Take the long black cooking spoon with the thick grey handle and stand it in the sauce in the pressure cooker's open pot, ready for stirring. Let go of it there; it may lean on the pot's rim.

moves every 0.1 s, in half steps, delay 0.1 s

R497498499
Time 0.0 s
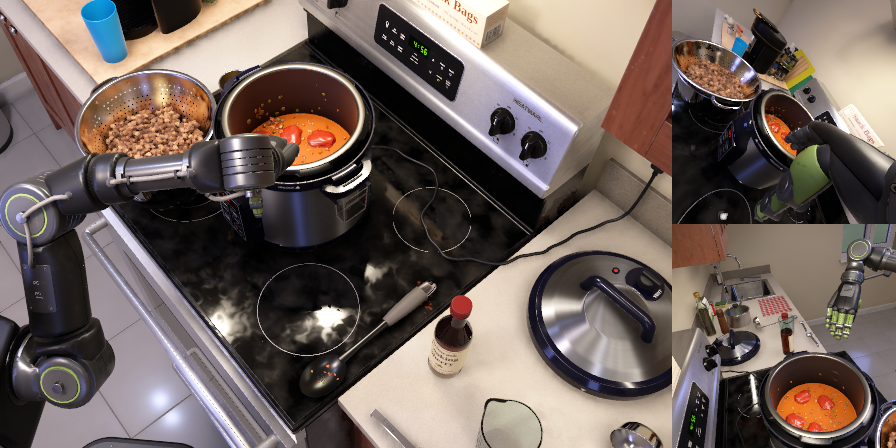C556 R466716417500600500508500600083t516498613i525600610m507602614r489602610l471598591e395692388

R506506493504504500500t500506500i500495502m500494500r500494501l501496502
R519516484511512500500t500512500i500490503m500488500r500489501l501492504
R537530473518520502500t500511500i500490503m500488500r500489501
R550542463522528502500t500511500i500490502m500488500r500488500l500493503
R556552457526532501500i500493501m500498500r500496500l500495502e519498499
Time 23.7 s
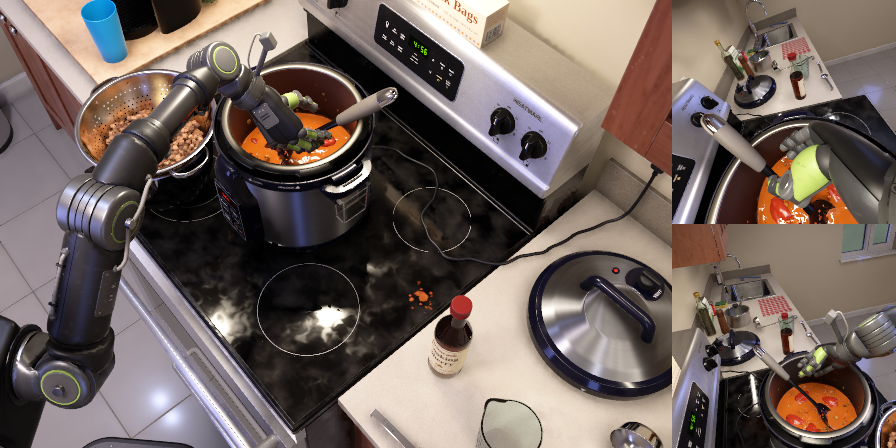C556 R487731460558558557534546418041t517525612i525583613m507581614r489582611l472581597e414694387

R522540524504498505500i501500500
R516526519i500501500
R511516513501500502500
R507506506t501505500i500502500m500498500
Rt502518496i500495500m500495499
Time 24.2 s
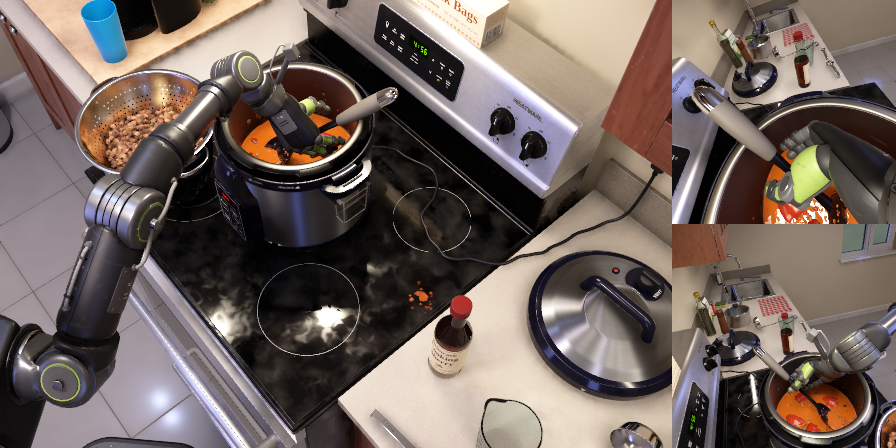C556 R492739466556559558532549419047t516520613i525584613m507581614r489582611l472582597e420702392

R497498497t500499500i500499500m500500499
Rt500497501i500498500m500499500r500497500
Rt499498502m500496501r500495500
Rt500502500m500496500r500495500
Rt500504500m500495500r500495500
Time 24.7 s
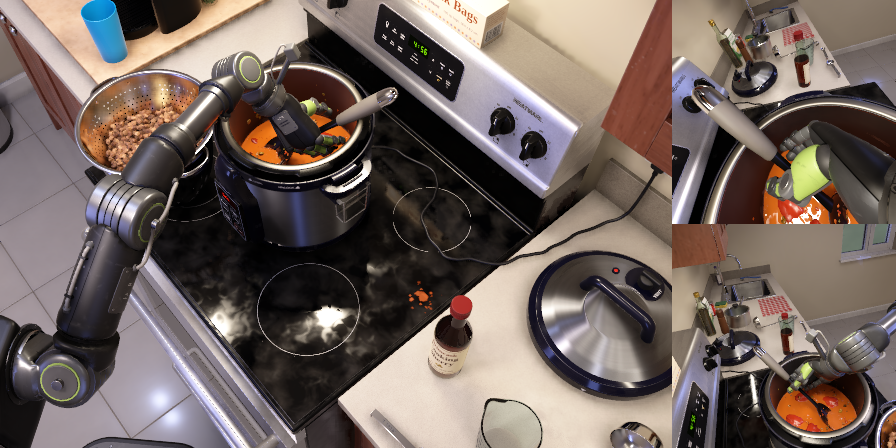C556 R492740466556559558532549419038t516525613i525582613m507577614r489578611l472582597e420702393

Rt500504500m500495500r500495500
Rr500495500l500504499
Rt500503500i500505500m500495500r500495500
Rt500504500m500495500r500496500l500504499
Rm500495500r500496500
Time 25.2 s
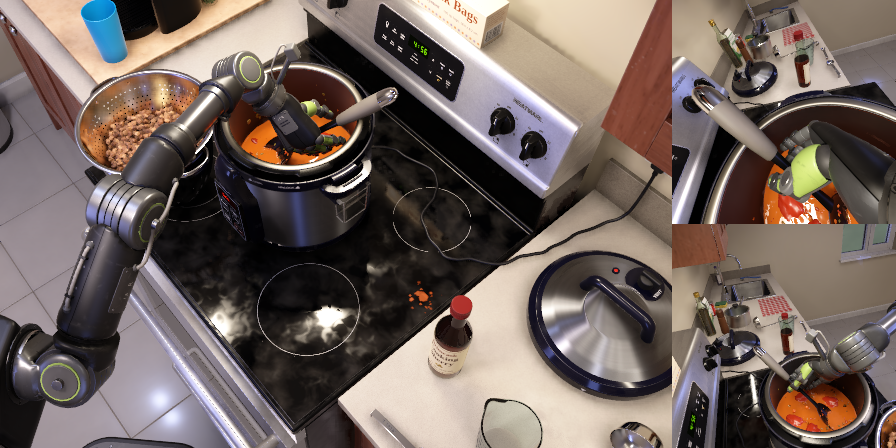C556 R492740466556559558532549419031t516530613i525585613m506570614r489571611l472585596e420702393

Rt500504500i500502500m500495500r500496500
Rt500504500m500495500r500496500
Rt500504500i500501500m500495500r500496500
Rt500504500m500494500r500496500
Rt500504500m500494500r500496500
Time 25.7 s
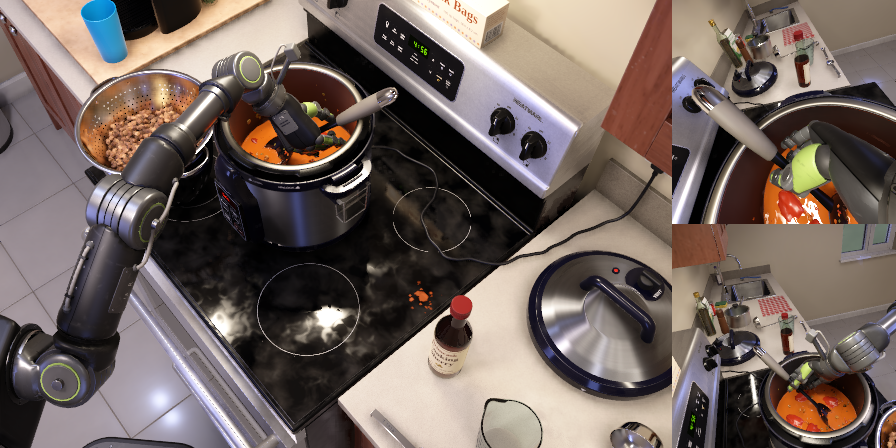C556 R492740466556559558532549419023t517535613i525588613m506562615r489565611l472587596e420702393

Rt500504500m500494500r500495500
Rt500505500m500495500r500495500
Rt500505500r500495500
Rt501507497i500496500m500496498r500504500
Rt503521490i499489501m499493496r500507500l500499500
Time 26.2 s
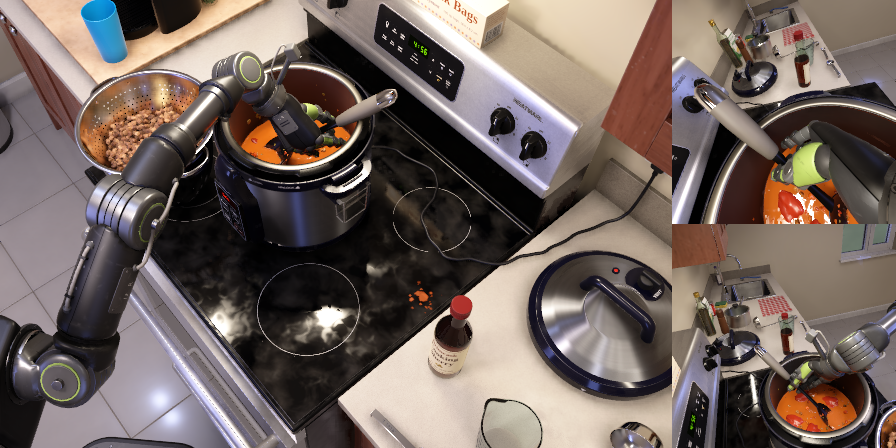C556 R492740465556559558532549419017t516539614i525588613m507557615r489559612l472587596e420702393

Rt505533480i499483500m499490494
R499496498t505530481i499484500m499488494
R501488497500498496500t504523486i499488499m499485493r500496499l499503499
R502478499499498492500t503520488i500495500m498483493r500494498
R504470500497498486500t502519489i500495499l499503499
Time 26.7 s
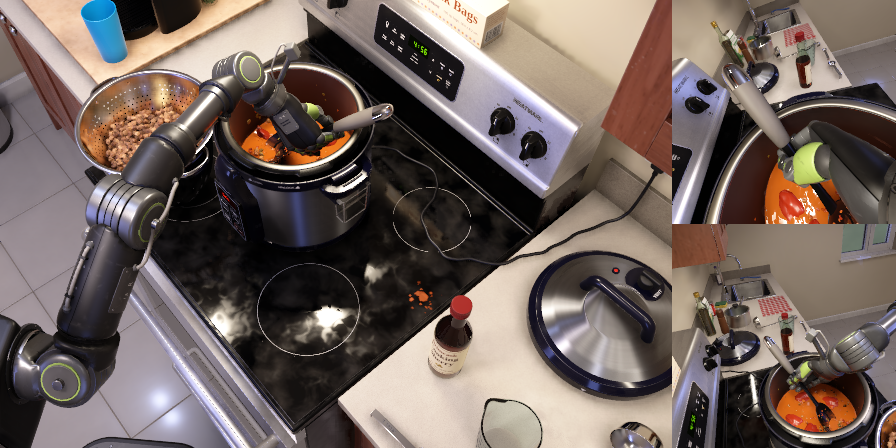C556 R493739466556558559534549420000t519556606i524570614m506554613r489564611l472587596e420702393

R506468500498498484500m499488495l500502499
R507468497497496482500t503521487i500494499m499487494l500503499
R506470498497496482500t503521487i500496500l500503499
R506476498496496480500
R504480499496498480500t503521486i500494499m498486494l500499500
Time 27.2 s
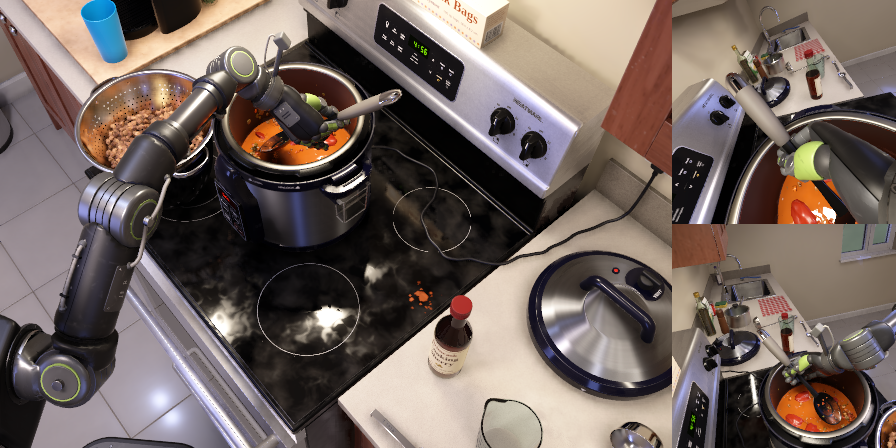C556 R495731466562551559543541419000t519558608i524571614m507552614r489560610l471592594e418701393

R503482497498498484500t503523484i500490498m498487494
R501484497499498487500
Ri500493499m498486493l500503499
Rl500504499
Ri499493499
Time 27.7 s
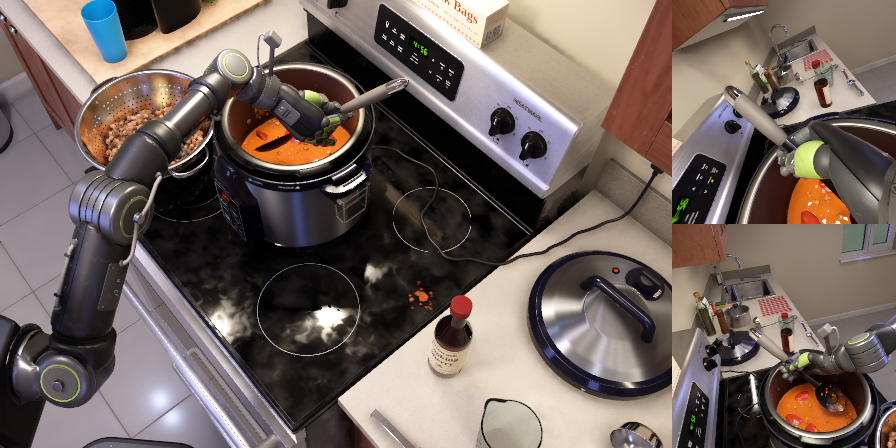C556 R496728466567545559548535420000t519559607i525569613m507552615r489560610l471592594e415700393

Rl500499501
R497498499499500498500t503522484i499492499m498487493l500498501
hold
R497496497
Rt503523483i499490498l500499501
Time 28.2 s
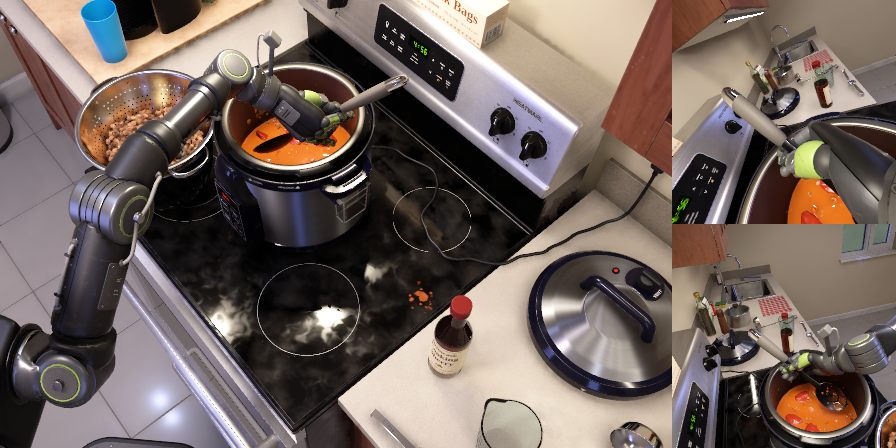C556 R496729466567545559548534419000t519559608i524570614m507551615r489560610l472592594e415700393

Rm498489494
Rl500498501
Ri500492499l500498501
Rl500498501
hold
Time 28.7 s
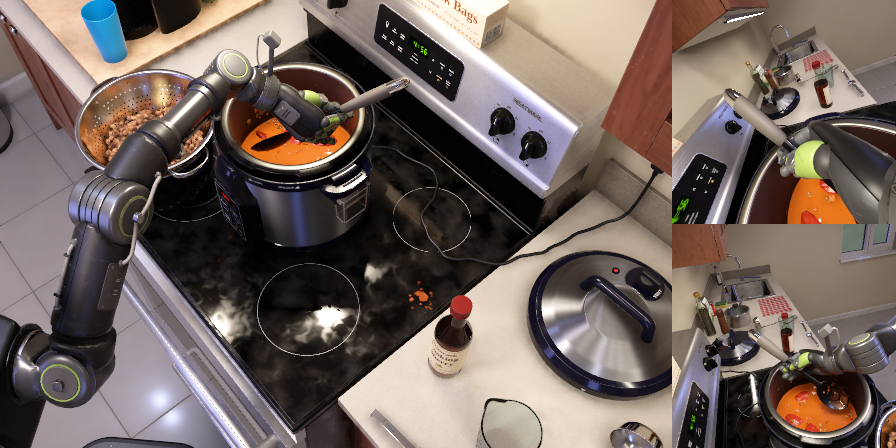C556 R496728466567545559548534419000t519559607i524570614m507551614r489560610l472589595e415700393

Ri499490498l500498501
hold
Rt503523483l500498501
Ri499492499
Rl500498501
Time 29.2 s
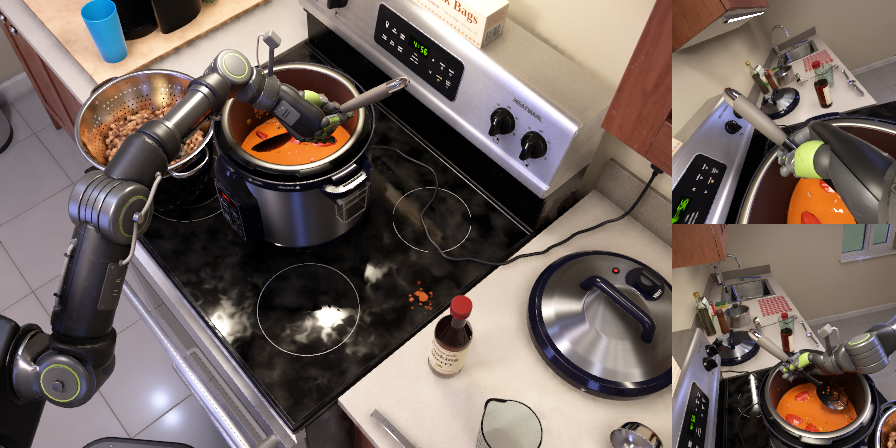C556 R496728466567545559548534419000t519559607i524569613m507551614r489560610l472586596e415700393

hold
Ri500490498l500498501
hold
Rl500498501
Rl500498501
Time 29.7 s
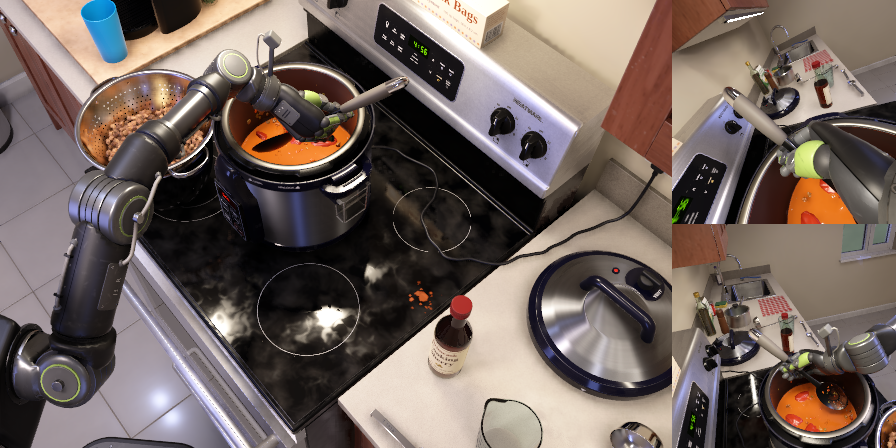C556 R496728466567545559548534419000t519560607i525569613m507551614r489560610l472583597e415700393

hold
Rl500498500
R496502501t501517488i499496499m499491495r500501501l500498500
R496508506t500513492i499499500m499493497r500502501l500498500
R494520513t500510494i499500500m500494497l499497501
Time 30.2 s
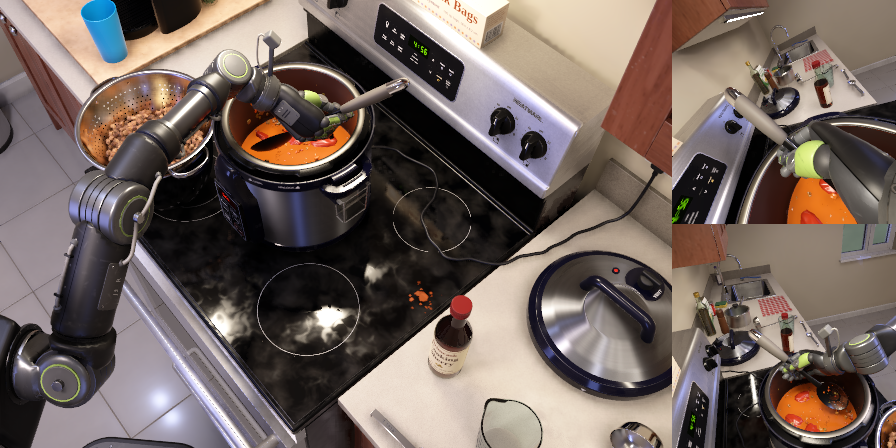C556 R496729466567545559548534419000t518560607i524570613m505550614r489561610l473577598e415700393

R493532520t500506497i500499500m501496499
R490544525t498504498i500498500m499497499l499498500
R490550525t496503498i500499500m499498499l500499500
R492542518498498501500t496503498l500501500
R495528508495492504500t497502499m501500500r500501500l500504500
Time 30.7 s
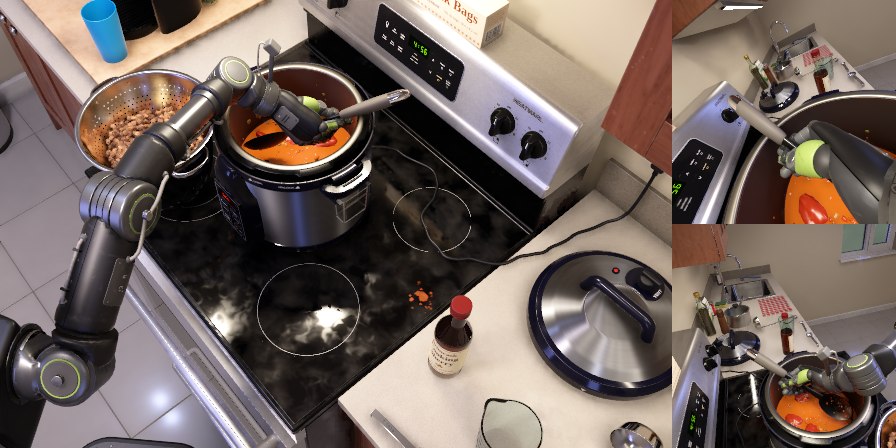C556 R495739472567545559548534419000t520560607i524573614m506549614r489562611l472574599e416706398

R497514499491488505500t496499500i500501500m500501501
R500508494490486506500t496494502i500503500r500502501l501500500
R499506492486484508500t496492503i500504500l500499500
R500506494484484508500t497492504m500503500
R500506496484486508500t498494503i500501500m500500499r500499500l500501500
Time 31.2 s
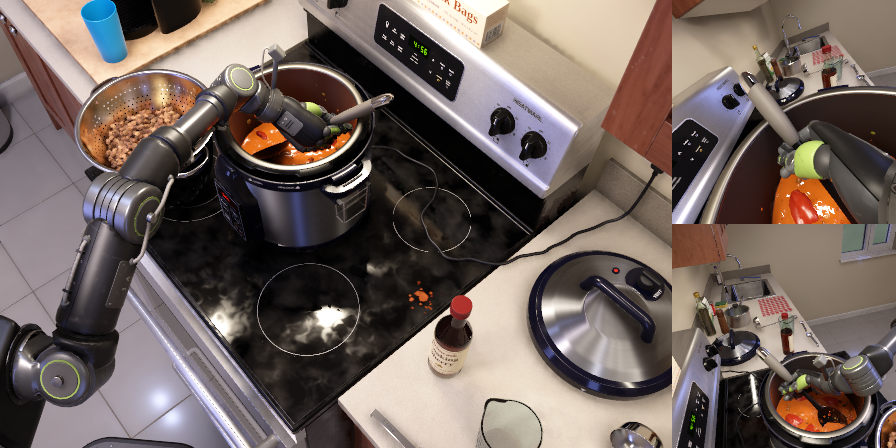C556 R495743472558554561555530422000t519558608i524576614m506549614r489564611l472575599e417706397

R500504496486488508500t498495502i500499500m500504500l500502500
R499502496489492504500t498497501i500498500r500498499
R499498496t498498501i500497500m500504501
Rt498499501m500503501r500499500
R497498499i500498500r500501500
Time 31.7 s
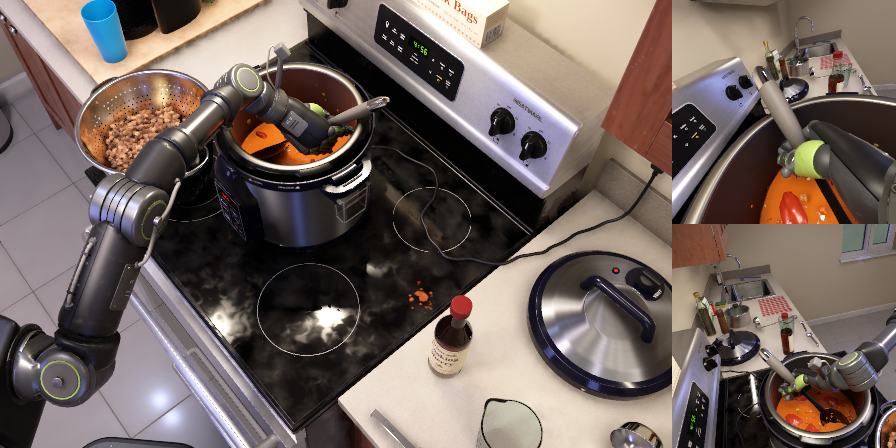C556 R495745472551562560560525424000t520559608i524574614m506549612r489562611l472577599e420706396

Rt498500500m500498501
Rr500499500
Rr500501500
Rt499501499i500499500
Rr500500501
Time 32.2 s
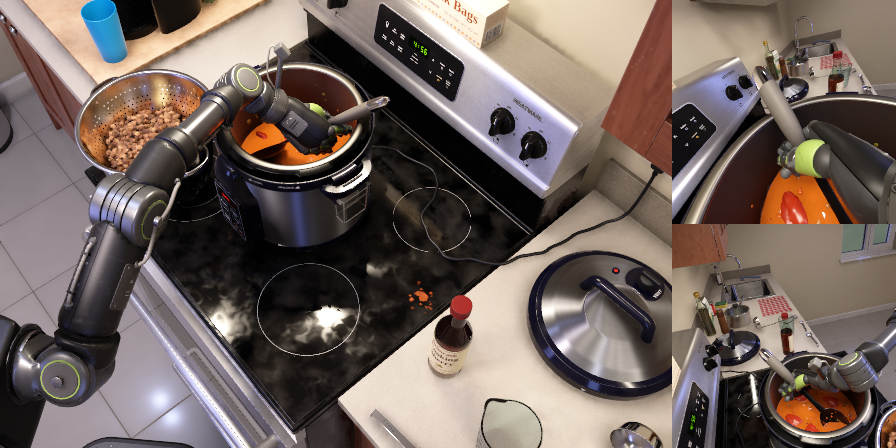C556 R495745472551562560560525424000t519558608i524573614m506548614r489563611l472577599e420706396

Rr500501500
Ri500499500r500499500
R497496497t498498501m500499499r500498500
Rt498495503i500502500m501500500r500501500
Rr500499500
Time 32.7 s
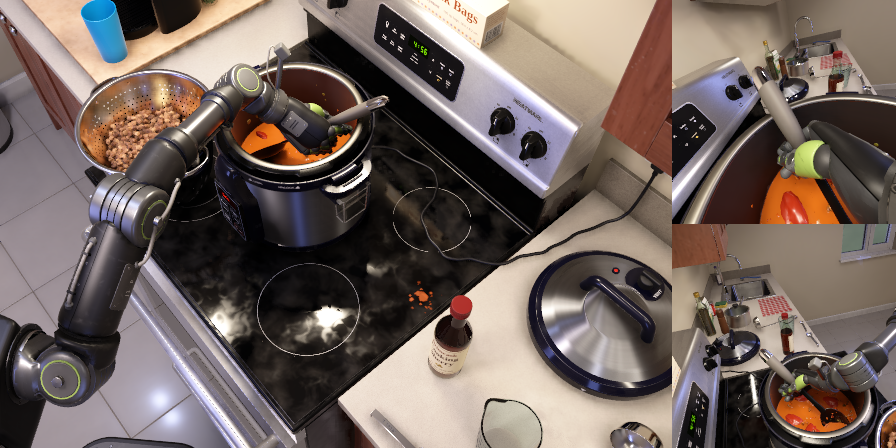C556 R495745472551562560560525424000t519558608i524573614m506548613r489562611l472577599e420706396

hold
Rt497494502m500505500r500499500
hold
Rt497495502
Rt497496502i500499500
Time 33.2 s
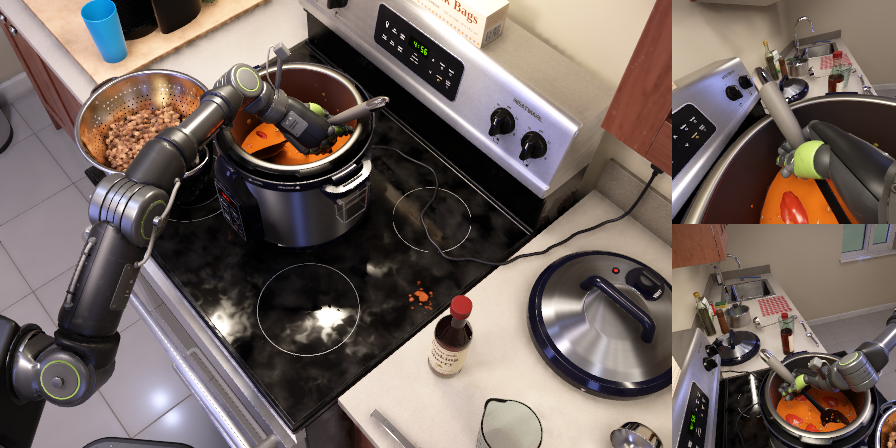C556 R495745472551562560560525424000t520556609i524575614m506549612r489562611l472577599e420706396

Rt497490504i501500500m501505503r500497500l500497500
Ri501498500r500495500l500495501
Rl500497500
Ri500498500r500495500l500499500
Ri500498500m500504501l500499500
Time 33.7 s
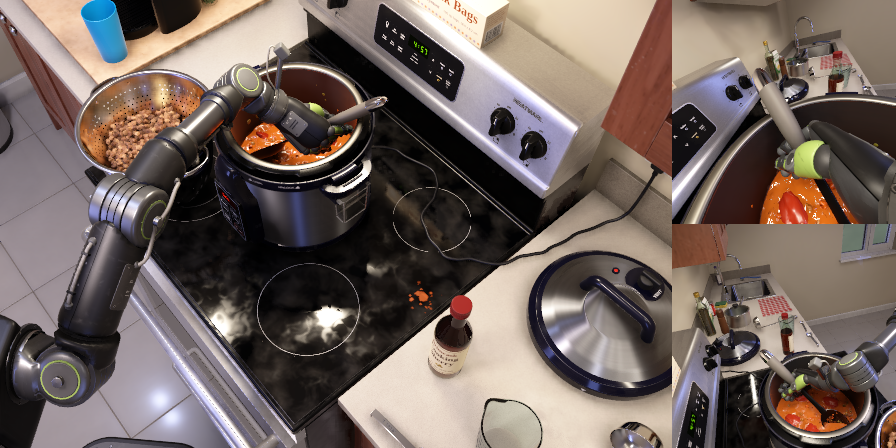C556 R495745472551562560560525424000t519553611i525573614m506550613r489557611l473573599e420706396

Ri500497500l500501500
Ri500497500
Rt497494502i500495500l499500500
Ri500495500
hold
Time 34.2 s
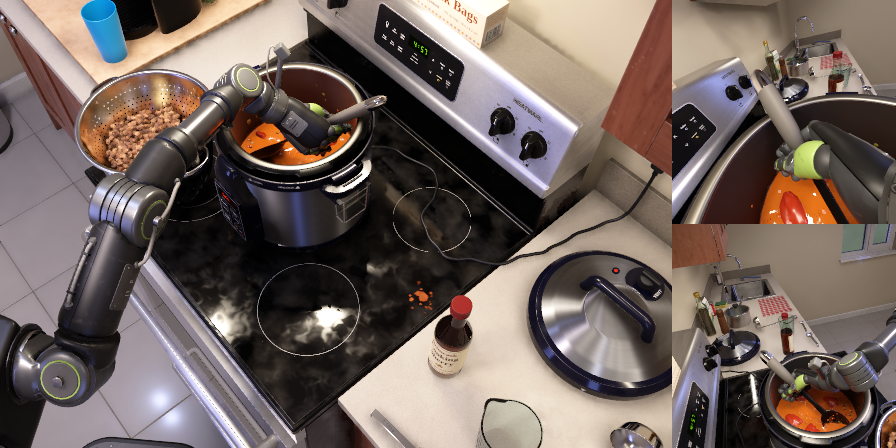C556 R495745472551562560560525424000t519551611i525568614m506550612r489555611l472573599e420706396

Rt498497501i499500500r500502500l500505500
Rt498502499i500501500m500502501
Rt499503499i499500500
Rt499504498i500496499m500499501r500499500
Rr500498500l500501500
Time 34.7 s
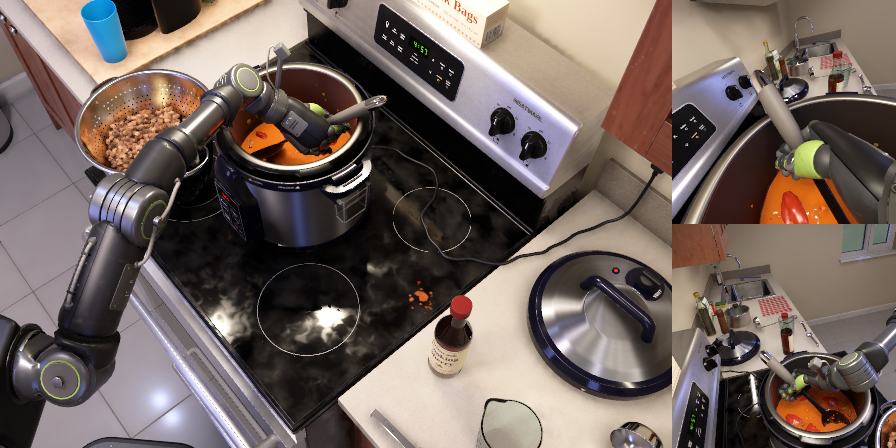C556 R495745472551562560560525424000t519553610i524567613m506551613r489556611l472577599e420706396

Ri500496499r500497500l500501500
Rt498504499
hold
Rt499505498
Ri500497500
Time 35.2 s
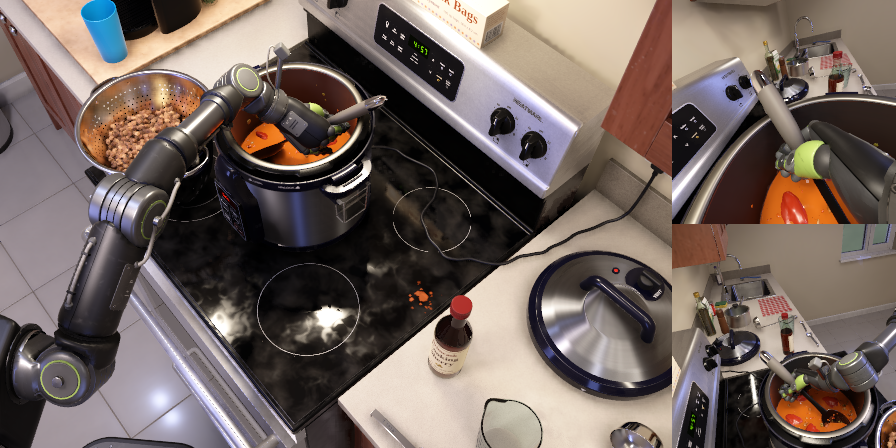C556 R495745472551562560560525424000t519553611i525565613m506550614r489553611l472578598e420706396

hold
Ri500496499m500499499
Rt499506497i499495499m500498499r500499500
Rt499507497l500499500
hold
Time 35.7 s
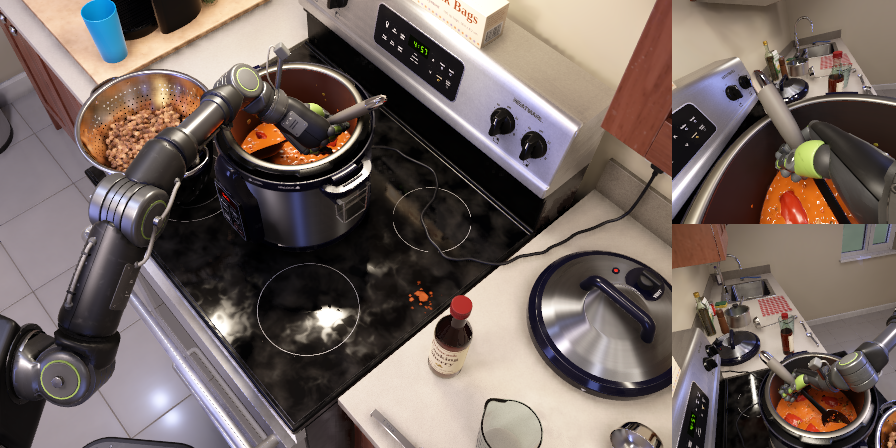C556 R495745472551562560560525424000t519553610i525565613m506549613r489553612l472578598e420706396

Rt499508497i500495499
Rl500503500
hold
hold
Rl500499500
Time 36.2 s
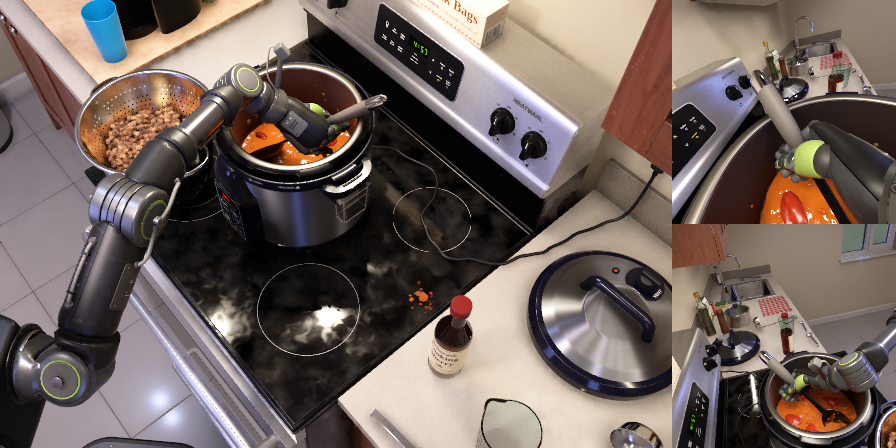C556 R495745472551562560560525424000t519553610i525564613m506549613r489552611l472579598e420706396

Rl500499500
Rl500498500
Rl500498500
hold
Rl499498500
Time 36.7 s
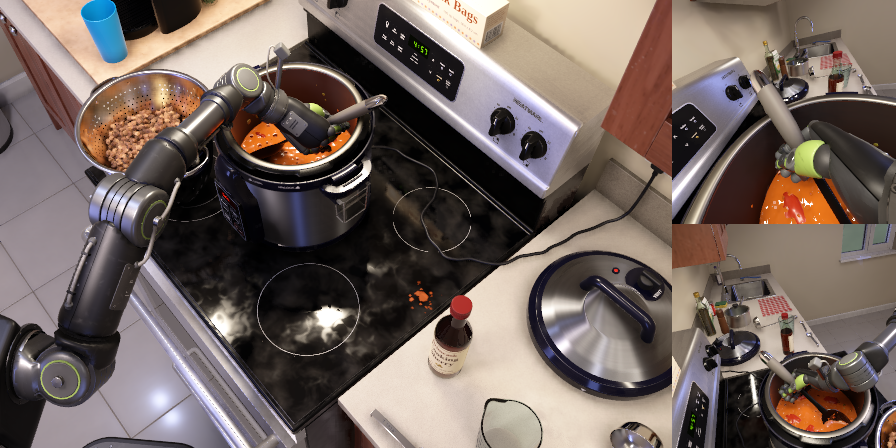C556 R495745472551562560560525424000t519553610i525564613m506549613r489552611l473573599e420706396

Rl499499500
Rl499499500
Rl499499500
Rl499498500
hold
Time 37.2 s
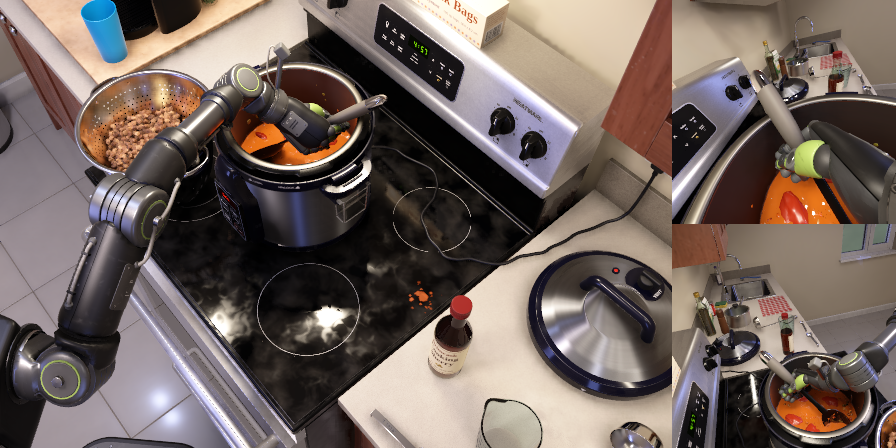C556 R495745472551562560560525424000t519553610i525564613m506549613r489552611l473566599e420706396

Rl500499500
Rl500498500
hold
hold
hold
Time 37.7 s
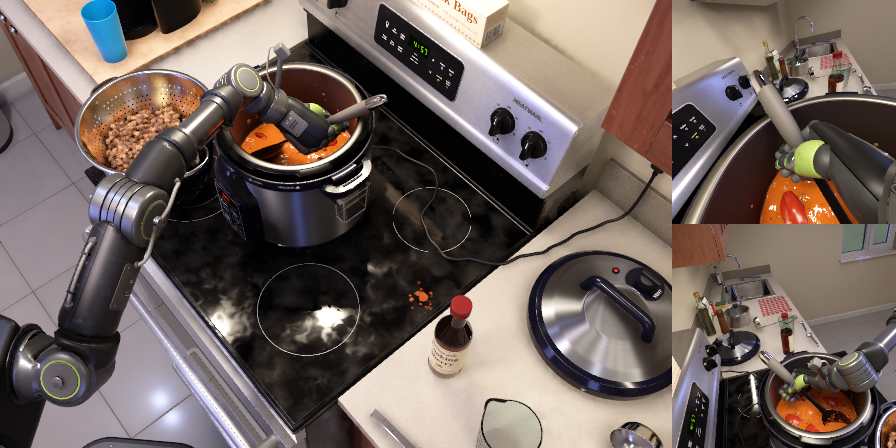C556 R495745472551562560560525424000t519553610i525564613m506549613r489552611l473562599e420706396

hold
hold
hold
hold
hold
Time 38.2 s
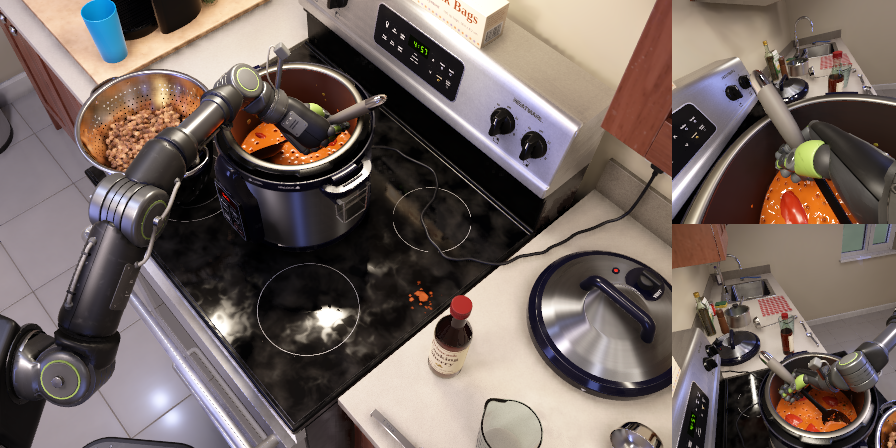C556 R495745472551562560560525424000t519553610i525564613m506549613r489552611l473562599e420706396

hold
hold
hold
hold
hold
